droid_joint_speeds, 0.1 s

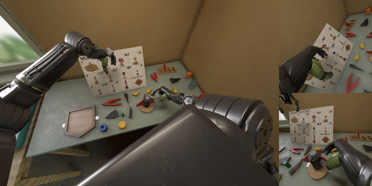R joints -43 23 25 122 72 -33 7, 315 -312 105, 38 61 -70, 90 -40 14, 23, tips 15 28 124, 24 66 125, 6 66 125, -10 40 66, -22 39 59. L joints 80 0 -75 70 65 -65 17, 536 -150 273, -1 0 -100, -62 78 1, 62, tips 15 -8 125, 24 -85 126, 7 -85 126, -10 -40 66, -22 -39 60. Torso joints 478. Base. Camera 81 -42 674, 46 -31 -83, -56 -83 0

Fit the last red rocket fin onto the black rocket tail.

[0.26, -0.29, 0.28, 0.29, -0.87, -0.43, 0.88, 0.76, 0.000, 0.000, 0.000, 0.000, 0.000, 0.000, 0.000, 0.000, 0.000, 0.000, 0.000, 0.000, 0.000, 0.000, 0.000, -0.01, 0.00, 0.00, -0.01, 0.00, 0.01, -0.01, 0.35, 0.000, 0.000, 0.000, 0.000, 0.000, 0.000, 0.000, 0.000, 0.000, 0.000, 0.000, 0.000, 0.000, 0.000, 0.000, 0.003, 0.000, 0.000, 0.00]
